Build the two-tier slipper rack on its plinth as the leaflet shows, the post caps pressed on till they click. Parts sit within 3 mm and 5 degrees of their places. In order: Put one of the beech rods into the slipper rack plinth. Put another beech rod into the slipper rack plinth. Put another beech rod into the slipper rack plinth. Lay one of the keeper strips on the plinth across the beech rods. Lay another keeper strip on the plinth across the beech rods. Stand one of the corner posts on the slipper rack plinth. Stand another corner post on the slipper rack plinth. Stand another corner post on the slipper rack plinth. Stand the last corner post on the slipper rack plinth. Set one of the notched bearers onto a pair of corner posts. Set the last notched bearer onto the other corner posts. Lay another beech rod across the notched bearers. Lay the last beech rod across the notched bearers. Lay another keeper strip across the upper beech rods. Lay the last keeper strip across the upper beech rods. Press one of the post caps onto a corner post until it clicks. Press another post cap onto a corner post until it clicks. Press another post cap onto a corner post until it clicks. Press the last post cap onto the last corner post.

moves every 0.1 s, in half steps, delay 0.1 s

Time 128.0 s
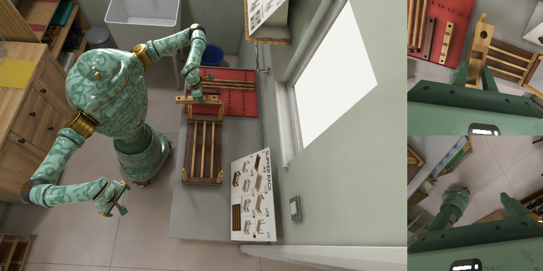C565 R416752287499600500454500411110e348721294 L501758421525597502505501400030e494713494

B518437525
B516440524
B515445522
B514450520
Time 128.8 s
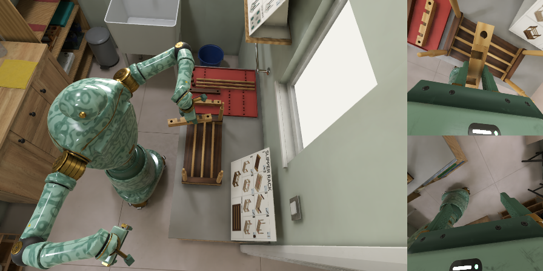C565 R424752248499600500465500406110e357721245 L493758392525597505517501402030e477713462

hold
hold
hold
hold
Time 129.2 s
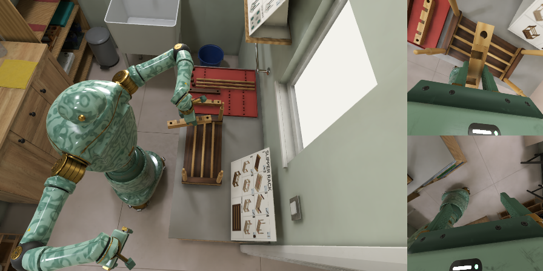C565 R425752246499600500466500406110e358721241 L493758391525597505518501402030e476713459

hold
L500486494
L503476486500502500500
L513478454500508500500
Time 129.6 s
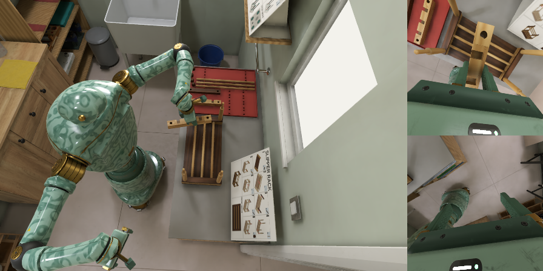C565 R425752246499600500466500406110e358721241 L493757390524597505518501402030e476712459

L524486423500512500500
L529492403500514500500
L531492396499516499500
L531494396499516499500e515516404
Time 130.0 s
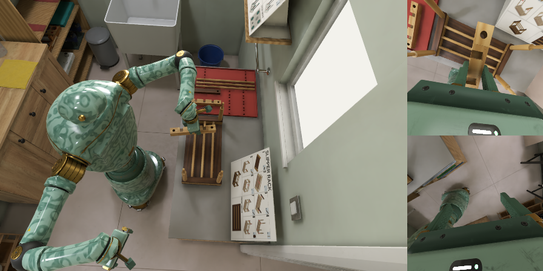C565 R425752246499600500466500406110e358721241 L499754373524597504509502400030e479710445

L528498402499514499500
L523502425499512499500
L516502443499508499500
L517504442497508497500
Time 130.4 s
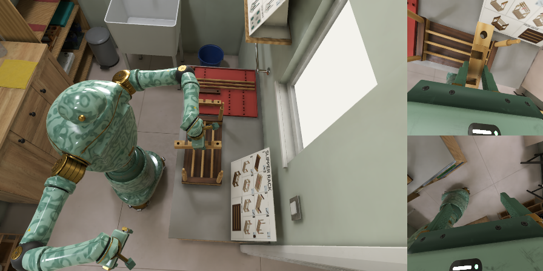C565 R425752246499600500466500406110e358721241 L505754355525597501500502400030e481713426

L521506426499510499500
L521508429
L516512443
L512520462499502499500
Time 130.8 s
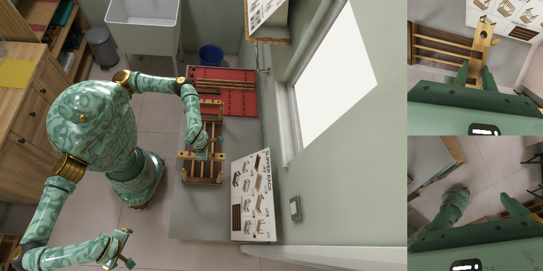C565 R425752246499600500466500406110e358721241 L509755342524597500495502400030e480716412

L507530476499502499500
L504530487
L501522496
L500512500
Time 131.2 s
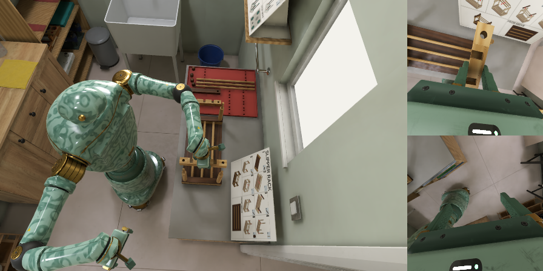C565 R425752246499600500466500406110e358721241 L511762336525597500494501400030e479720405

hold
hold
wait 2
L497498489
L497500475
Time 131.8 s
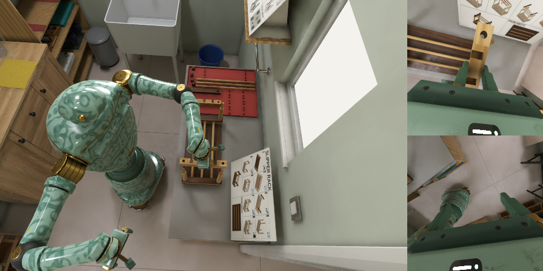C565 R425752246499600500466500406110e358721241 L511763336525597499494501400030e479721405

L495502468
L495502470
L497504483
L497506494
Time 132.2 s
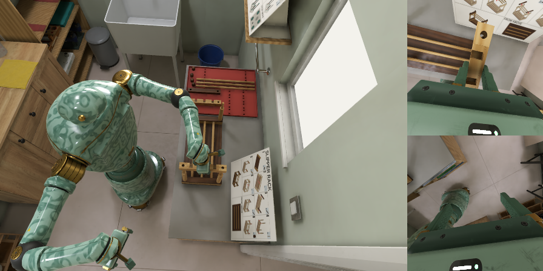C565 R425752246499600500466500406110e358721241 L510763330525597500494501400030e476721399

L499510499
L500510500
L499510501
L499506501
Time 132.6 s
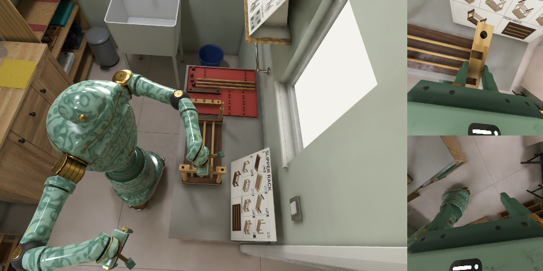C565 R425752246499600500466500406110e358721241 L510766329525597499494501400030e476723398

L499504501
L499500501
hold
hold
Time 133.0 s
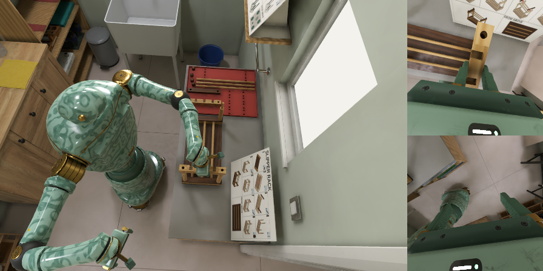C565 R425752246499600500466500406110e358721241 L510767329526597499494501400030e477723398

hold
L499514501
L499532501
L500544500
L500546500
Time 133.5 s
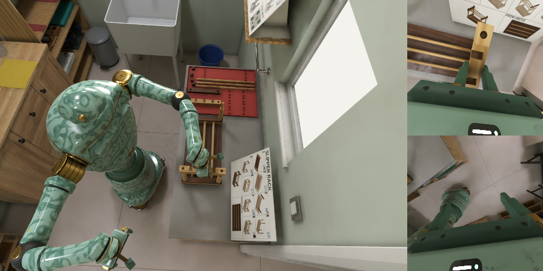C565 R425752246499600500466500406110e358721241 L510772329526597499494501400030e477725399

L499536501
L499522501500500500511
L499510501
hold
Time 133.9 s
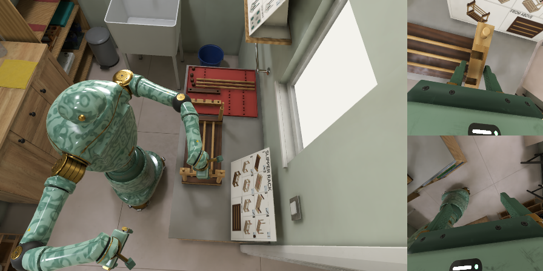C565 R425752246499600500466500406110e358721241 L510779329526597500494501400041e478730399

hold
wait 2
L500478500
L499458501
L499456501
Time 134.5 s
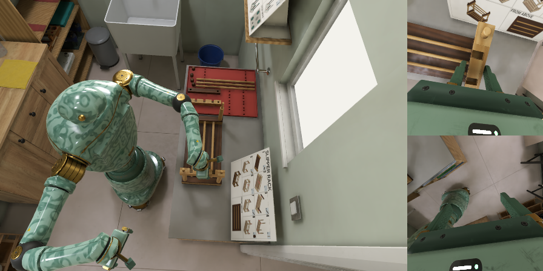C565 R425752246499600500466500406110e358721241 L510777329525597500494501400041e478729399

L499462507500498500505
L498466526500492500500
L499466547500484503503
L500476555500482503500
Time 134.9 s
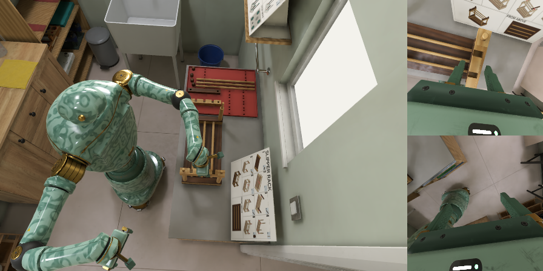C565 R425752246499600500466500406110e358721241 L510769331526597500497501400046e478724401

L498488557500482503506e515492551
L497496561499480504500
L500500572500476506508
L499504591500470506500
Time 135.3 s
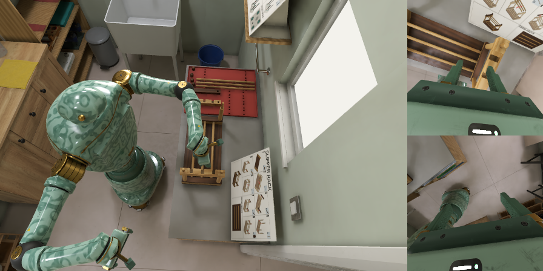C565 R425752246499600500466500406110e358721241 L510765343523597503510500401055e481721412

L498508606499464507508
L498512612499462507500
L498512612499462507507
L496512610499462507500
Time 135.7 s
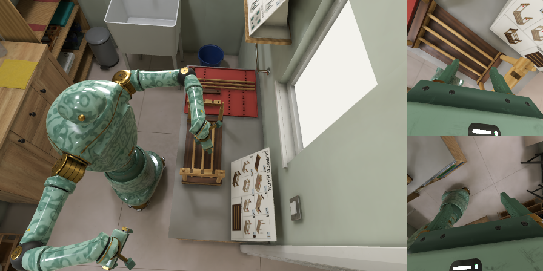C565 R425752246499600500466500406110e358721241 L509767364518598506534500406071e483719431

L498512612497462506507e488506599
L498512612496462507500
L496514613496462507507
L498514612497462506500
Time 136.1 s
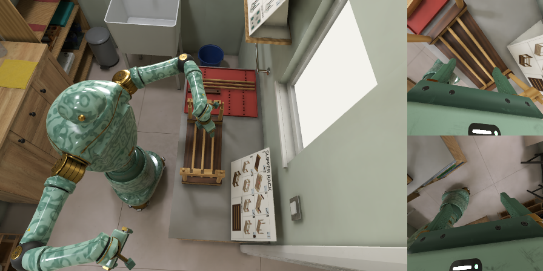C565 R425752246499600500466500406110e358721241 L509769385513599508556499417085e480719452

L498514612497462506504
L498516612497462506500
L498520609497462506504
L498530606497464506500
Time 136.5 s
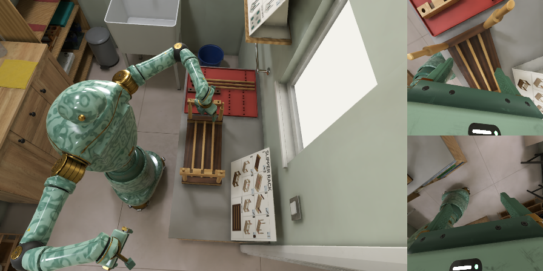C565 R425752246500600500466500406110e358721241 L508773411506600507579500438096e472721472

L498542603496466504500
L498554598496468501500
L499562591496470501500
L499566588496470501500
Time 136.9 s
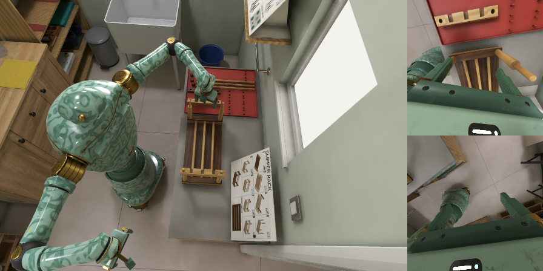C565 R425752246500600500466500406110e358721241 L507782433502600505592500460100e461728487

L499564585496472501500
L499564588496472501500
L499564585496472501500
L499560571497476500500
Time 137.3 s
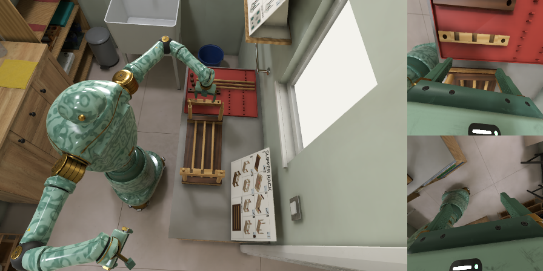C565 R425752246500600500466500406110e358721241 L507796451500600502598501481100e451734496

L498550551499484501500
L499536527500492500500
L500524508
L500512500
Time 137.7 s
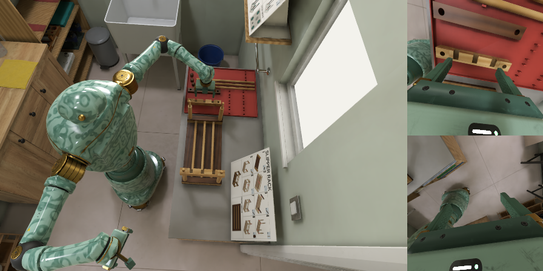C565 R425752246500600500466500406110e358721241 L507806462498600500600502493100e447737499

hold
hold
hold
hold
L499518499500498500500
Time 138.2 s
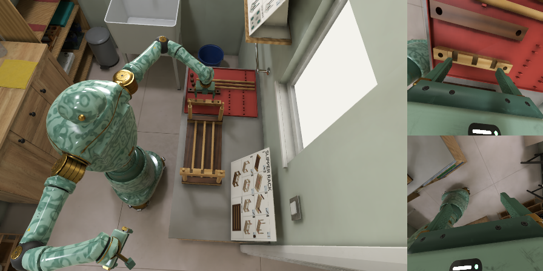C565 R425752246499600500466500406110e358721241 L507808463499600500600501494100e447737498

L499536499
L500544500
L500540500497500500500
L499534499
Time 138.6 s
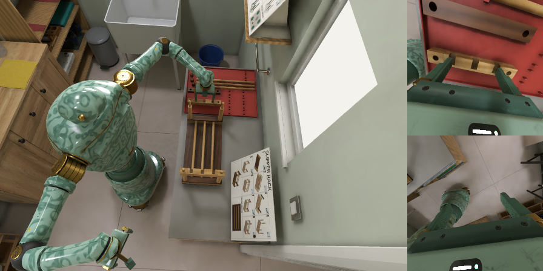C565 R425752246499600500466500406110e358721241 L507816462499600500600501495100e448738498

L499528499
L499518501
hold
hold
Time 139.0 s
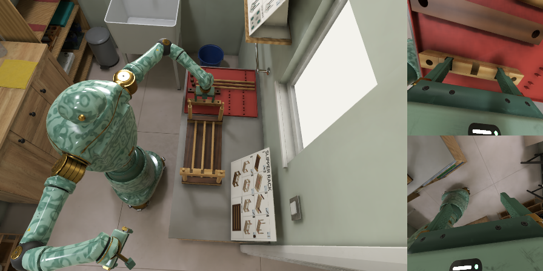C565 R425752246499600500466500406110e358721241 L507821462499600499600501494100e450739497

L499498499500500500460
L500498500500500500460
L500500500500500500460
L499498501500500500490
L497498500500500500490
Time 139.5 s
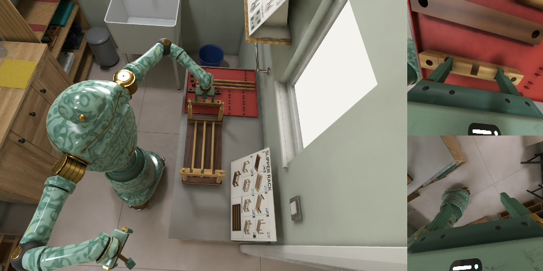C565 R425752246499600500466500406110e358721241 L507821462499600499600501494094e449739497

L500500500500500500490
hold
hold
hold
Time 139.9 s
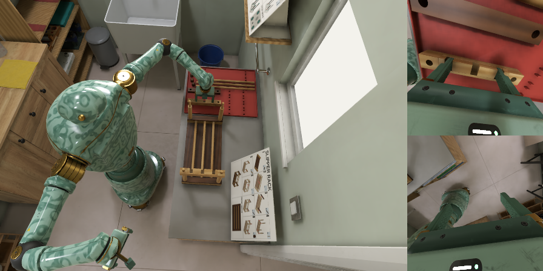C565 R425752246499600500466500406110e358721241 L507821462499600499600501494094e450739497

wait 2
L497474500
L497448500
L500434497501508499500
L501432493500516500500
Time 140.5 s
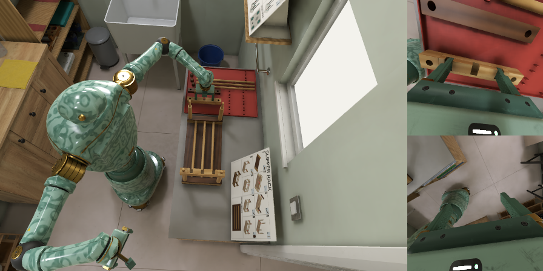C565 R425752246499600500466500406110e358721241 L506814462499600499600501494094e448738498

L501442487500528500500
L500454483500542500500
L500456480500550500500
L500452477500554500500
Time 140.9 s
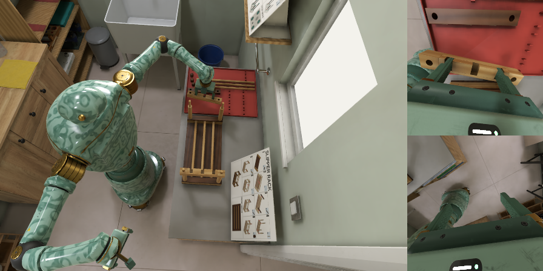C565 R425752246499600500466500406110e358721241 L507803459499600499595501469094e447736498

L500450475500556500500
L500452477501554501500
L500452477501554501500
L501452476500554500500
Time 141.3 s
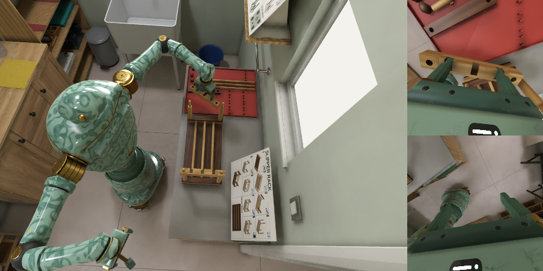C565 R425752246499600500466500406110e358721241 L507792454499600500575501434094e449735497

L500452477500556500500
L500452477500556500500e514486491
L498452476500556500500e515480490
L500452477500554500500
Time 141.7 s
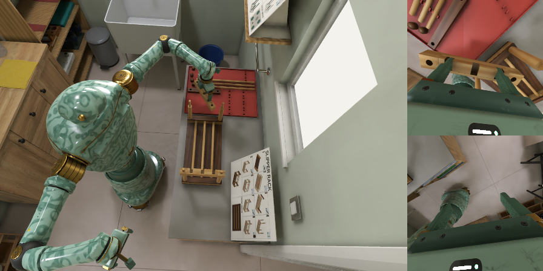C565 R425752246499600500466500406110e358721241 L507782449499600500541500409094e451733495

L500452477500554500500
L500452477500556500500
L500452477500554500500
L500452475500554500500
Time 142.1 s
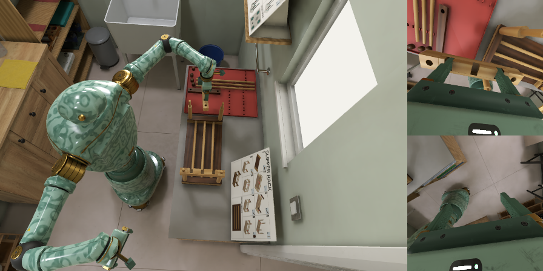C565 R425752246499600500466500406110e358721241 L507772444499600500500500400094e454730493

L500454477500554500500
L500452477500556500500
L500454477501554501500
L498454476500554500500
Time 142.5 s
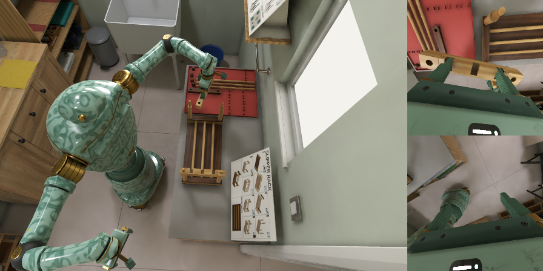C565 R425752246499600500466500406110e358721241 L507763440499600499465499406094e458727490

L498464476500556500500
L500476477501556499500
L500486477501554499500
L500494477500554500500
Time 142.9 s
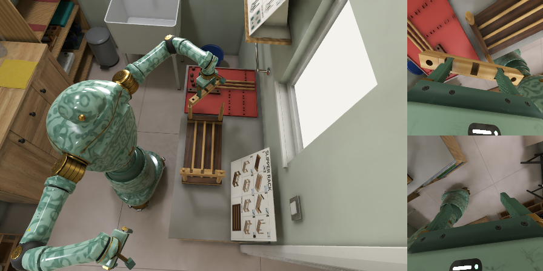C565 R425752246499600500466500406110e358721241 L507756435499600500429500429094e462724486

L500498477501556501500
L500498477501554501500
L500496477500554500500e514496486
L500496477500554500500e510494487
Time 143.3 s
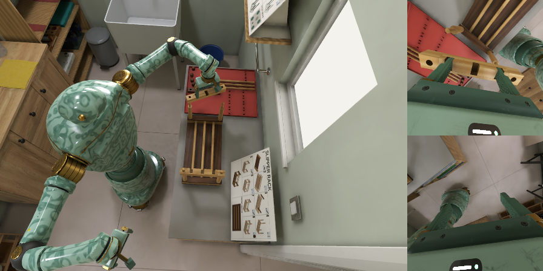C565 R425752246499600500466500406110e358721241 L508755429499600501405499468094e465724482

L500498480500546500500e510496487
L498500484500538500500e508496491
L500516489500526500500e503504497
L498530493500516500500e500516503
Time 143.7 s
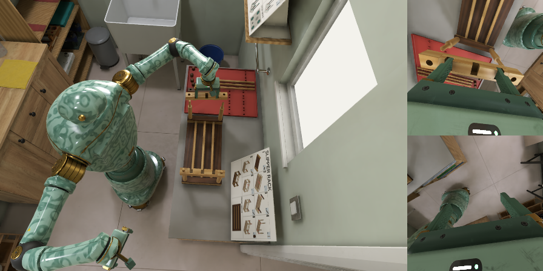C565 R425752246499600500466500406110e358721241 L508755426499600501400499498094e467723480

L500532497500508500500e500514503
L500522500e499514504
L499510501e497510506
Le500500500
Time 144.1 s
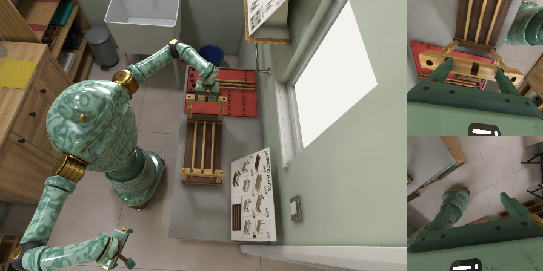C565 R425752246499600500466500406110e358721241 L508761425499600501400499506094e467726480

hold
hold
hold
hold
L499502501
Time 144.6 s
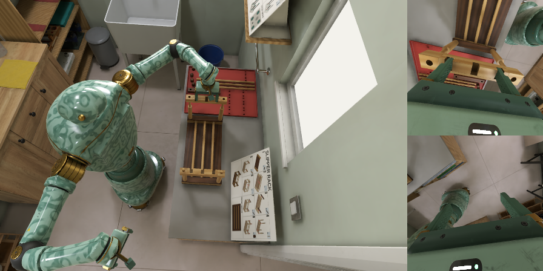C565 R425752246499600500466500406110e358721241 L508762425499600501400499505094e467726480

L499504501499500499500
L499504501
L500506500
L500510500
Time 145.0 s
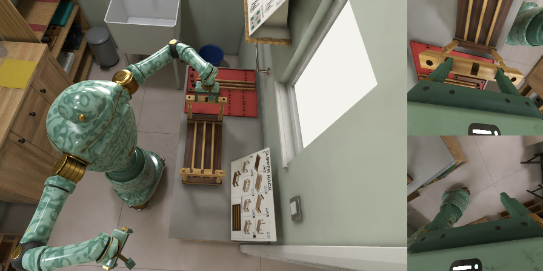C565 R425752246499600500466500406110e358721241 L508762425499600500400499505094e467727481

L499510499
L499508501
L499506501
hold
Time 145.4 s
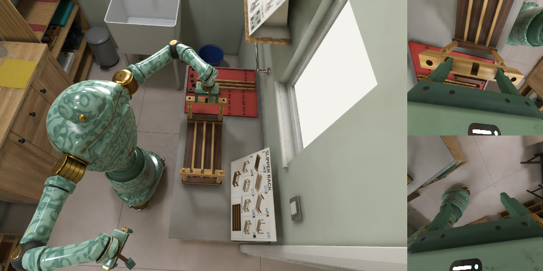C565 R425752246499600500466500406110e358721241 L508765425499600500400499505094e467728481

L499500499
hold
hold
hold
L499516501
